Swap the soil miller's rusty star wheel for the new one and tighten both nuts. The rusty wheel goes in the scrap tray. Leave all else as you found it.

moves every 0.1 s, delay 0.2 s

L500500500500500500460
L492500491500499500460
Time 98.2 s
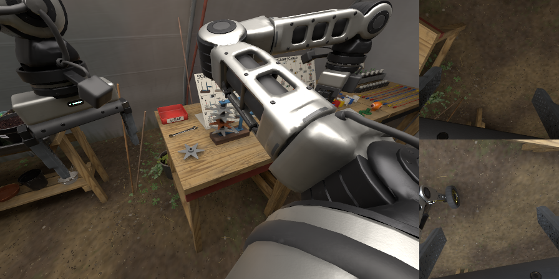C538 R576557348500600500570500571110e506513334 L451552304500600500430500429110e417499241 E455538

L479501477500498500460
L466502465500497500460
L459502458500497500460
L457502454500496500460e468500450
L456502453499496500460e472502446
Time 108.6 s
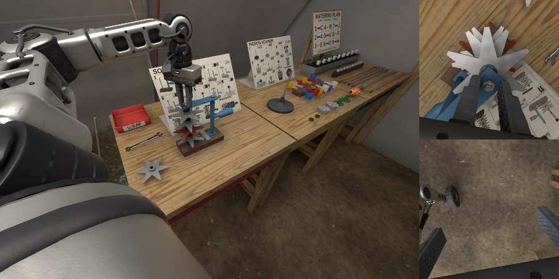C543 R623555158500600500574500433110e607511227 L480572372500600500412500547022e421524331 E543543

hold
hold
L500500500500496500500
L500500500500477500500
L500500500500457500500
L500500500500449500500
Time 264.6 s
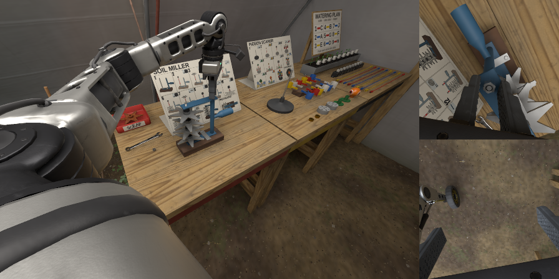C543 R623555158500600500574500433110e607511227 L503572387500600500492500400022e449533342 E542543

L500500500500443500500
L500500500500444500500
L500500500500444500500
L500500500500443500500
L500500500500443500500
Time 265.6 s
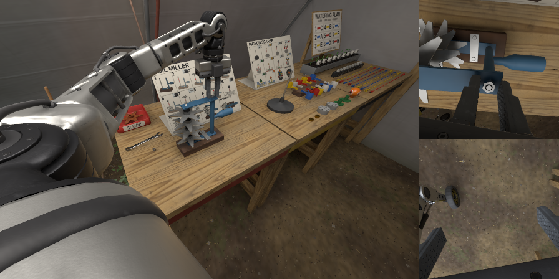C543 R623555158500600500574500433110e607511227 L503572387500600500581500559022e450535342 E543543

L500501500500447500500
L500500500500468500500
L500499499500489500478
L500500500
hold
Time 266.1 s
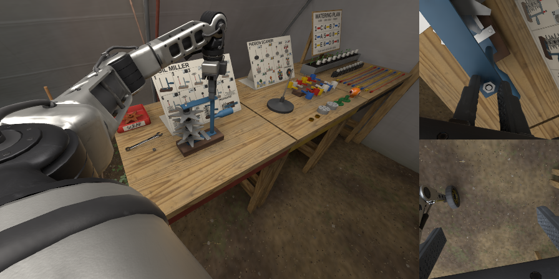C543 R623555158500600500574500433110e607511227 L503572387500600500521500598022e450535342 E542543

hold
L500500500500504500500
L500500500500525500500
L500500500500546500500
L500500500500555500500
L500500500500556500500
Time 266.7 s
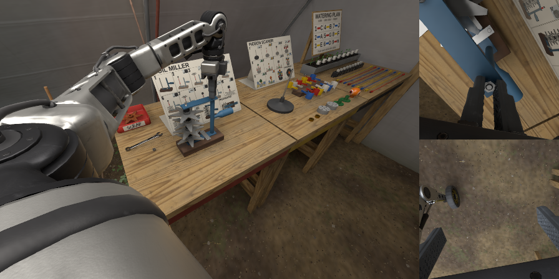C543 R623555158500600500574500433110e607511227 L503571387500600500536500593012e450535342 E542543

L500500500500556500500
L500500500500557500500
L500500500501557500500
L500500500501557500500
L500500500500557500500
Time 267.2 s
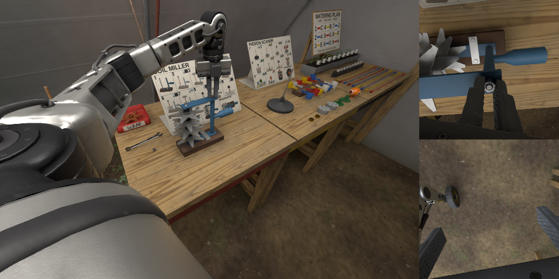C543 R623555158500600500574500433110e607511227 L503572386500600500600500502012e449534342 E543543

L500500500500556500500
L500500500500556500500
L500500500500557500500
L501500500500557500500
L501500500500557500500
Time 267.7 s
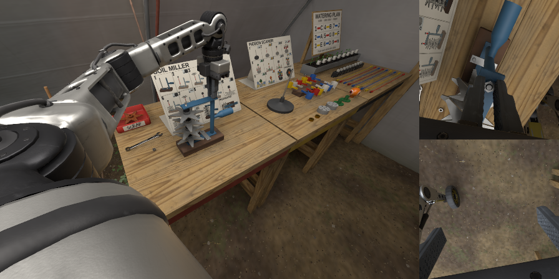C543 R623555158500600500574500433110e607511227 L503572386500600500548500412012e449534342 E542543

L501500500500557500500
L501500500500557500500
L501500500500557500500
L500500500500557500500
L500500500500556500500
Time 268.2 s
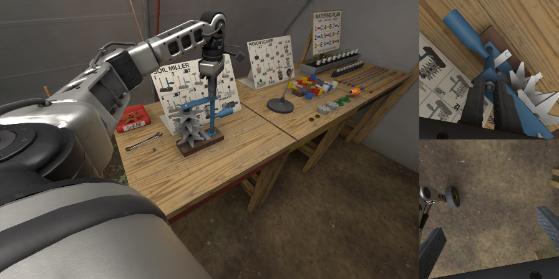C543 R623554158500600500574500433110e607511227 L503572387500600500454500411012e449533342 E542543

L500500499500556500500
L500500499500557500500
L500500499500557501500
L500500499500557501500
L500500499500553500500
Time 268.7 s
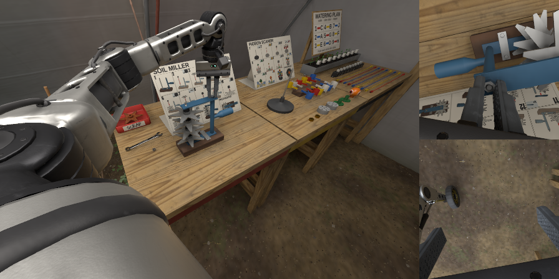C543 R623554158500600500574500433110e607511227 L503572387500600500400500500012e449533342 E542543

L500500499500532500500
L500500499500511500500
hold
hold
L500500499499499501510
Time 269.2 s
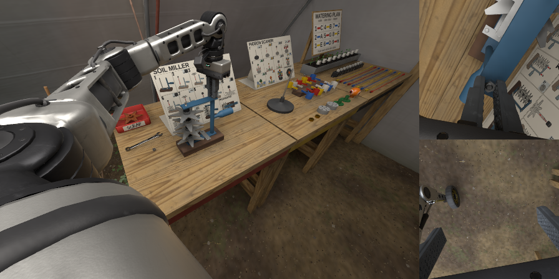C543 R623554158500600500574500433110e607511227 L503572387500600501426500567012e448532342 E542543

hold
L500500500500500500500
hold
L499500500500496500500
L500500500500475500500e499497500
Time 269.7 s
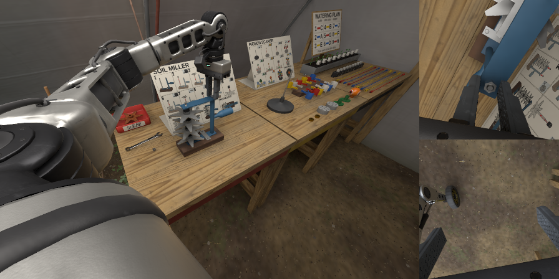C543 R623555158500600500574500433110e607511227 L503572386500600500426500567022e449532342 E542543

L500500500500454500500
L500500500500445500500
L500501500500443500500
L500500500500443500500
L500500500500444500500
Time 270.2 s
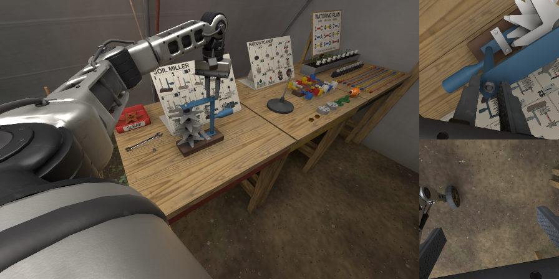C543 R623555158500600500574500433110e607511227 L503572386500600500401500515022e449532342 E542543

L500500500500444500500
L500500500501443500500
L500500500501443500500
L500500500500443499500
L500500500500443499500
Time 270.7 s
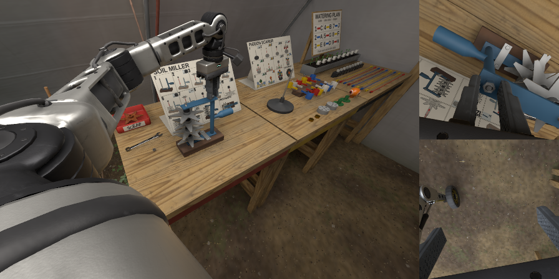C543 R623555158500600500574500433110e607511227 L503572386500600500441500419022e449533342 E542543

L500500500500443500500
L500500500500444500500
L500500500500444500500
L499500500500443500500
L500500500500443500500e501498501
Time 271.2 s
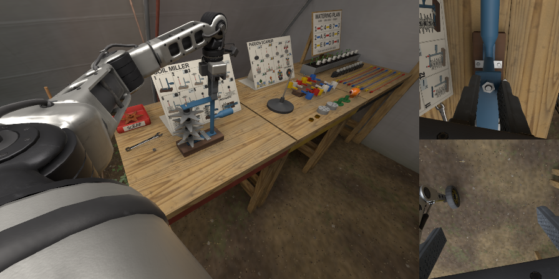C543 R623555158500600500574500433110e607511227 L503572386500600500554500416022e449534342 E542543

L500500500500443500500
L500500500500443500500
L500500500500444500500
L500500500500444500500
L500500500500443500500
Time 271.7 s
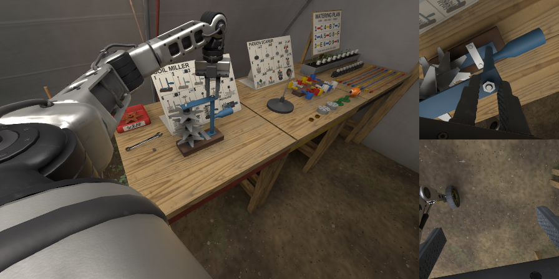C543 R623555158500600500574500433110e607511227 L503572386500600500600500499022e449534342 E542543

L500500500500443500500
L500500500500443500500
L500500500500447500500
L500500500500468500500
L500500500500489500478
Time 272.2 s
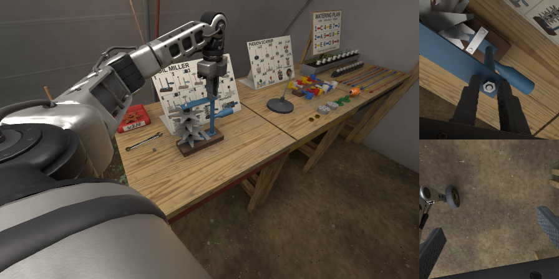C543 R623555158500600500574500433110e607511227 L503572386500600500538500592022e450536342 E542543

hold
hold
hold
L500500500500505500500
L500500500500525500500
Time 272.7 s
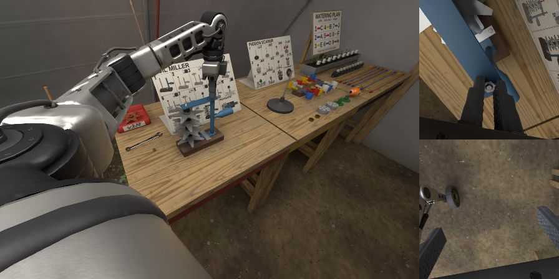C543 R623555158500600500574500433110e607511227 L503572387500600500520500598012e450536342 E542543

L500500500500546500500
L500500500500555500500
L500500500500556500500
L500500500500556500500
L500500500500557500500
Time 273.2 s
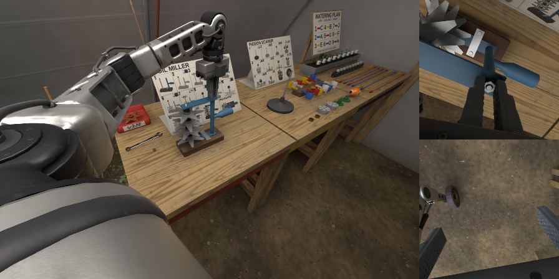C543 R623555158500600500574500433110e607511227 L503572387500600500578500562012e449535342 E542543

L500500500500557500500
L500500500500557500500
L500500500500557500500
L500500500500557500500
L500500500500557500500
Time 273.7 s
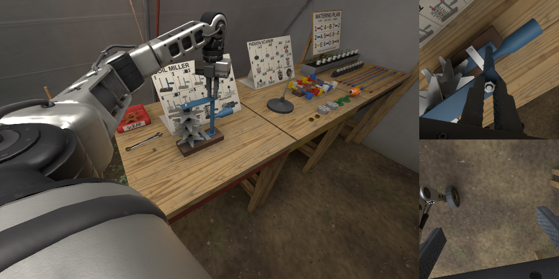C543 R623555158500600500574500433110e607511227 L503572386500600500591500459012e449535342 E542543

L500500500500557500500
L500500500500557500500
L500500500500557500500
L500500500500557500500
L500500500500557500500
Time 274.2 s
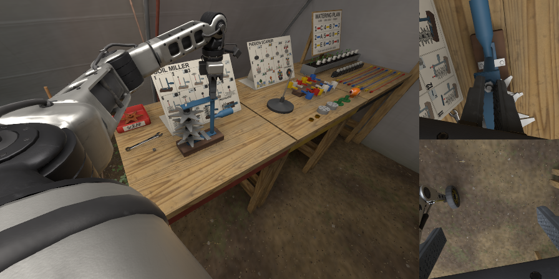C543 R623555158500600500574500433110e607511227 L503572387500600500505500400012e449534342 E542543

L500500500500557500500
L500500500500557500500
L500500500500557500500
L500500500500557500500e499496500
L500500500500557500500
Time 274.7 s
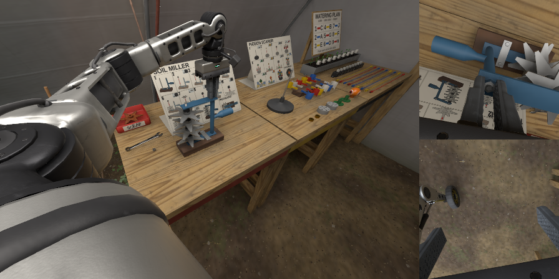C543 R623555158500600500574500433110e607511227 L503572387500600500414500450012e449533342 E542543

L500500500500553501500
L500500500500533501500
L500500499500512500500
hold
hold
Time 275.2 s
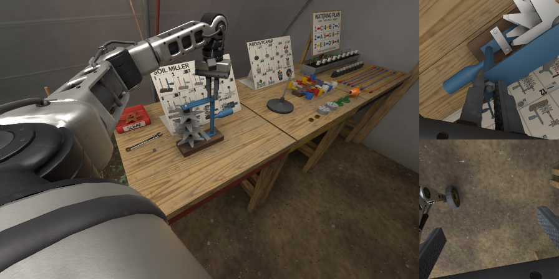C543 R623555158500600500574500433110e607511227 L503572387500600500405500530013e448533342 E542543

L500500500500500500513
hold
hold
hold
L499494499
L496482499500499500500
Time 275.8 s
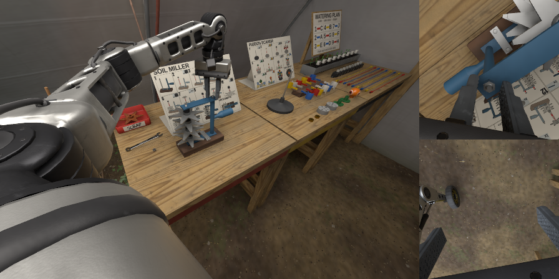C543 R623555158500600500574500433110e607511227 L503572387500600500405500530026e448533342 E542543

L485480498500493500500
L470489496500485500500
L455498494500479500500
L444502492499474500500
L439503490499471500500
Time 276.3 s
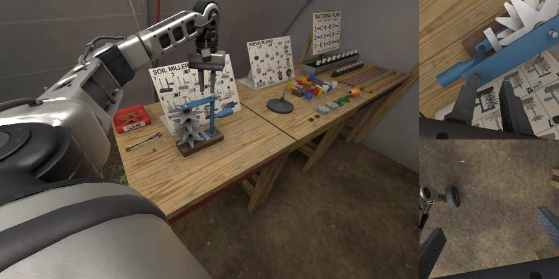C543 R623555158500600500574500433110e607511228 L496566386500600501402500519026e443531341 E542543

L438505490500470500500
L440511490500471500500
L443520488499474500500
L451533486499478500500
L462545485500484500500
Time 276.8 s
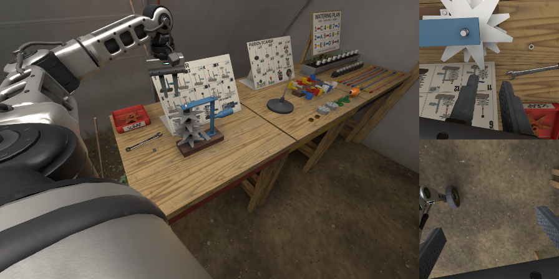C543 R623555158500600500574500433110e607511228 L463569380500600501406500465026e416531328 E542543

L474553485500490500500e480499479
L484557486500494500500
L490558487500497500500
L492557486500498500500
L494550489
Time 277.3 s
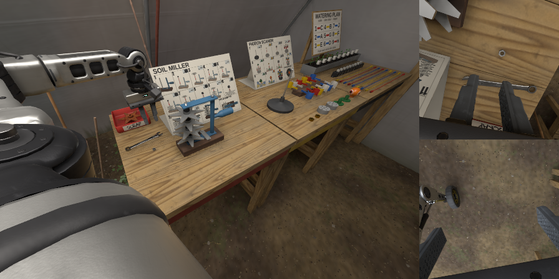C543 R623554158500600500574500433110e607510227 L444597371500600500420500440026e402528314 E542543

L496538494
L498523498
L500509499
hold
hold
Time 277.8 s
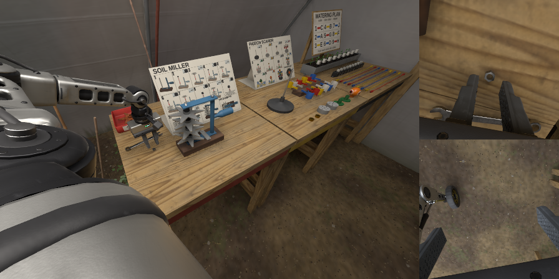C543 R623554158500600500574500433110e607511227 L441618367500600500421500439026e404529316 E542543

hold
L499505500
L499511500
L499514500
L499512500500500500497
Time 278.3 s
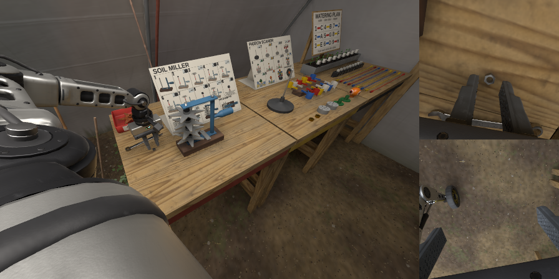C543 R623554158500600500574500433110e607511227 L441620367500600500420500439026e404529316 E542543

L500506500
L500502500500500500474
hold
hold
hold
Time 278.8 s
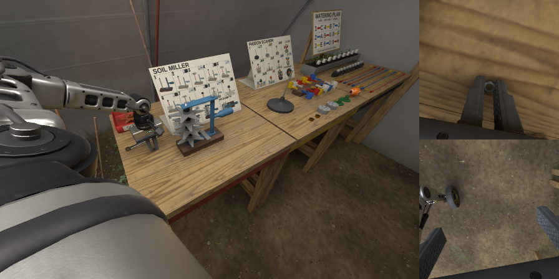C543 R623554158500600500574500433110e607511227 L441624367500600500420500439012e405531318 E542543

L500498500
L500484500500499500500
L501467500500494500500
L502454498500481500500
L503448496500467500500e488495485
L503446495500457500500
L504446495500451500500
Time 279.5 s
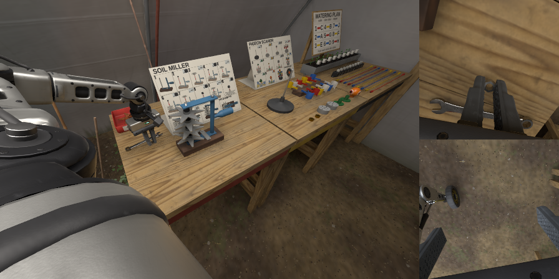C543 R623554158500600500574500433110e607510227 L442608367500600500435500424012e401527311 E543543

L506450496499449500500
L509456498499449500500
L513465500499449500500
L517472501500449500500
L520479503500449500500
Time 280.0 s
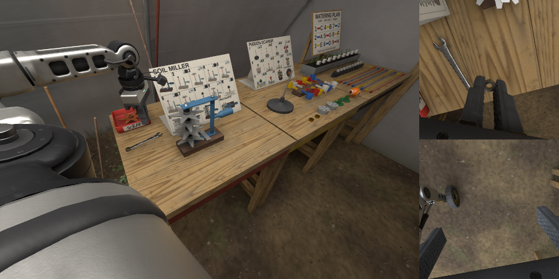C543 R623555158500600500574500433110e607511228 L444583365500600500513500401012e399526309 E542543

L522485504500449500500
L523490505500449500500
L524492505500449500500
L525493505500449500500
L525493506501449500500
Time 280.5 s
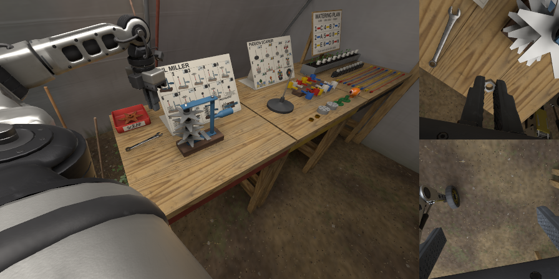C543 R623555158500600500574500433110e607511227 L455572366500600500590500456012e405528317 E542543

L524493506501449500500
L524493505500449499500
Re500500500 L525493505500449499500e519501515
L524493506500450500500e520499515
L522494505500455500500e518501513
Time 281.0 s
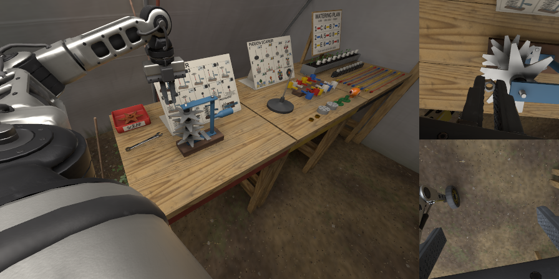C543 R623555158500600500574500433110e607511227 L469568369500600500587500550012e414531326 E542543

L518498504500462500500e515502510
L511506503500476500500e508501506
L505512501500489500500
L501509500
L500503500500499500500
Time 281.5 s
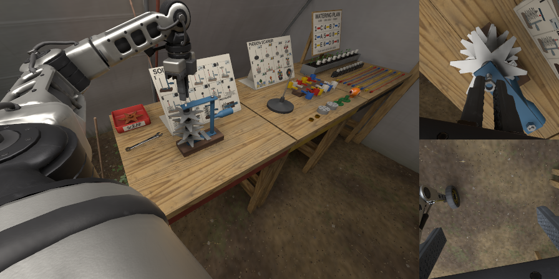C543 R623555158500600500574500433110e607511227 L480567372500600500528500596012e423532332 E542543

hold
L500500500
hold
L499503500
L499506499
L500506499
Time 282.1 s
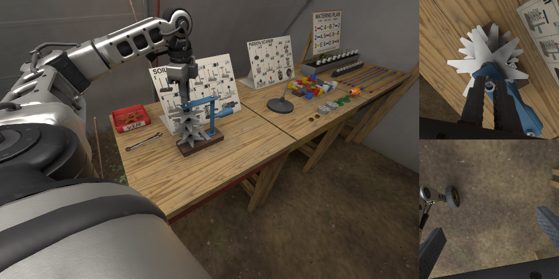C543 R623555158500600500574500433110e607511227 L480569372500600500526500597012e423532332 E542543

L500505500500504500500
L500503500500524500500
L500502500500545500500
L500502500500555500500
L500502500500558500500
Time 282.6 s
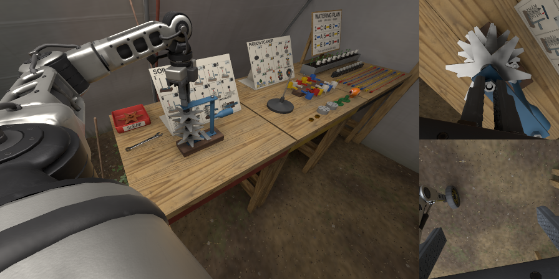C543 R623555158500600500574500433110e607511228 L480571372500600500541500591012e422532332 E542543

L500502500500558500500
L500502500500557500500
L500502500500557500500
L500502500500558500500
L500502500500558500500
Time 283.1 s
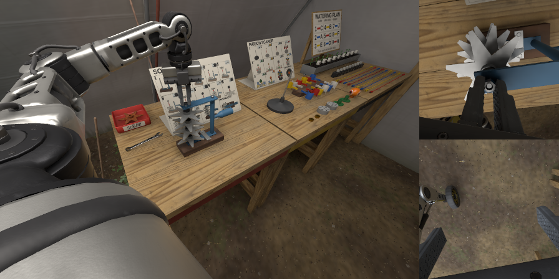C543 R623555158500600500574500433110e607511228 L480571372500600500600500508012e422533332 E543543

L500502500500557500500e499497501
L501502500500557501500
L501502500500558501500
L501502500500558500500
L501502500499557500500
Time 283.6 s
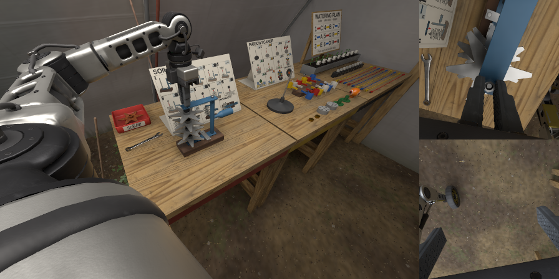C543 R623555158500600500574500433110e607511228 L480571372500600501553500416012e422532332 E542543

L501502500499557500500
L501502499500558500500
L501502499500558500500
L501502499499557500500
L501502499499557500500
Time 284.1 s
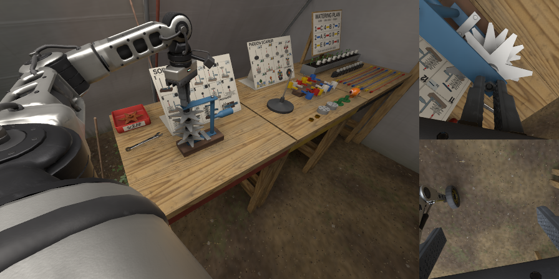C543 R623555158500600500574500433110e607511227 L480571372500600501449501414012e422533332 E542543

L501502499499558500500
L501502499499558500500e499498500
L500502499500557500500
L500502499500557500500
L500502499500553501500
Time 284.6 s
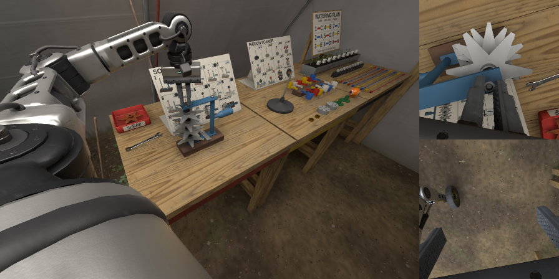C543 R623555158500600500574500433110e607511228 L480571372500600500400500505012e422533332 E542543

L500502499500533501500
L500502499499512501500
hold
hold
L500502499500500500510
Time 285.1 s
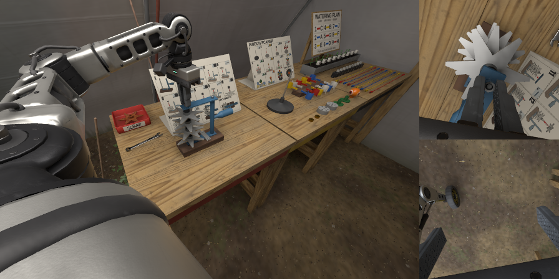C543 R623555158500600500574500433110e607511228 L480571372500600500429500571012e422533332 E543543

hold
L500500500500496500500
L500499500500476500500
L500499500500454500500
L500499500500445500500
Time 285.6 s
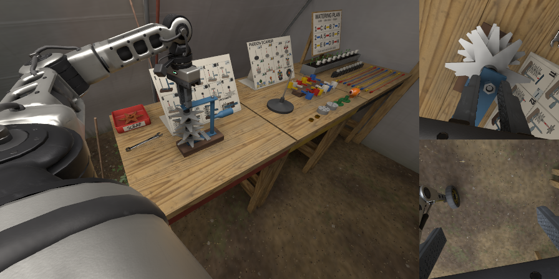C543 R623555158500600500574500433110e607511227 L480572372500600501428500569022e422533332 E543543

L500500500500444499500
L500500500500443499500
Re500500499 L500500500500443500500e500497500
L500500500500443500500
L500499500500443499500
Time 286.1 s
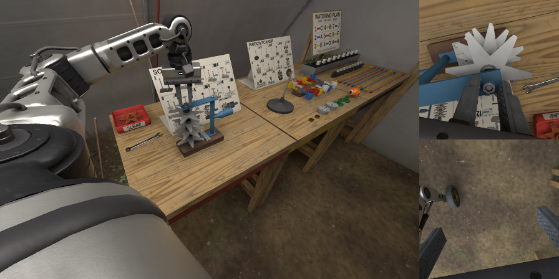C543 R623555158500600500574500433110e607511227 L480572372500600500403500477022e422533332 E542543

L500500500500444500500
L500500500500444500500
L500500500500443500500
L500500500500443500500
L500501500500443500500
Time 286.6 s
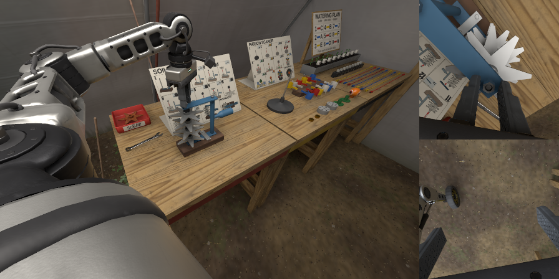C543 R623555158500600500574500433110e607511227 L480571372500600500486500401022e422533332 E542543

L500500500500443500500
L500500500500444500500
L500500500500444500500e498497500
L500500500501443500500
L500500500501443500500
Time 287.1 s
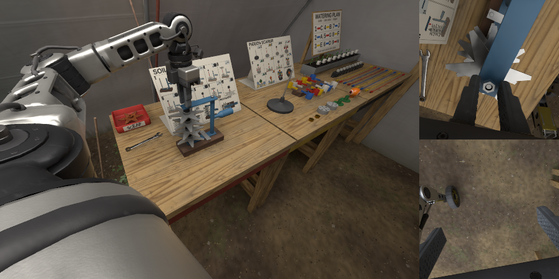C543 R623555158500600500574500433110e607511227 L480571372500600500581500442022e422533332 E542543

L500500500500443500500
L500500500500443500500
L500500500500444500500
L500500500500444500500
L500500500500443500500
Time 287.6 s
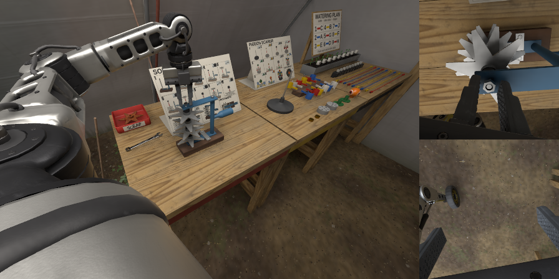C543 R623555158500600500574500433110e607511227 L480571372500600500593500536022e422533332 E542543

L500500500500447500500
L500500500500468500500
L500500500500489500478
hold
hold
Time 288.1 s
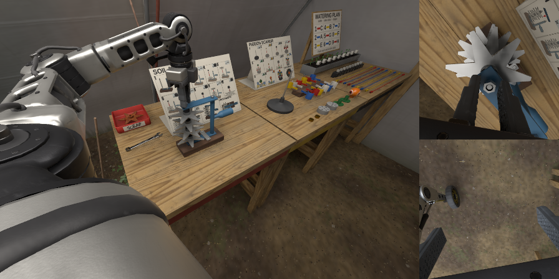C543 R623555158500600500574500433110e607511227 L480571372500600500527500596022e422533332 E542543

hold
L500500500500504500500
L500500500500524500500
L500500499500546500500
L500500499500555500500e498497500
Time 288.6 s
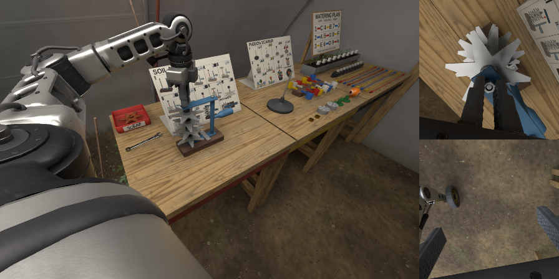C543 R623555158500600500574500433110e607511227 L480571372500600500533500594012e422533332 E542543

L500500499500557500500
L500500499500557500500
L500500499499557500500
L500500499499557500500
L500500499500556500500
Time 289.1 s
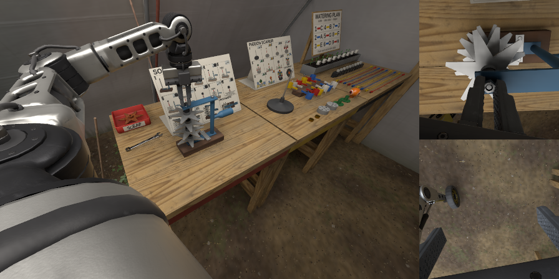C543 R623555158500600500574500433110e607511227 L480571372500600501598500518012e422533332 E543543

L500500499500556500500
L500500499500557500500
L500500499500557500500
L500500499500557500500
L500500499500557501500e499497501
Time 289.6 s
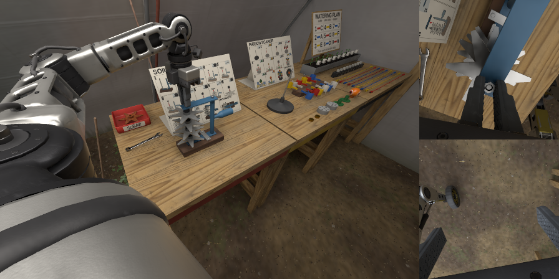C543 R623555158500600500574500433110e607511227 L480572372500600500562500421012e422533332 E542543

L500500500500557501500
L500500500500557500500
L500500500500556500500
L500500499500556500500
L500500500500557500500
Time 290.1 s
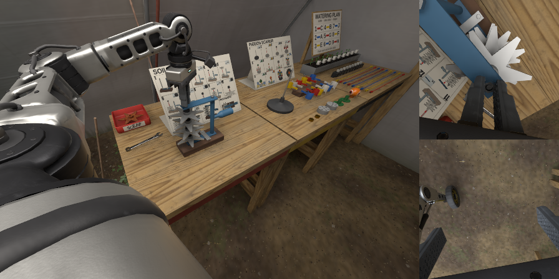C543 R623555158500600500574500433110e607511227 L480572372500600500458500409012e422533332 E542543

L500500500500557500500
L500500500500557500500
L500500500500557501500
L500500500500556501500
L500500500500556500500
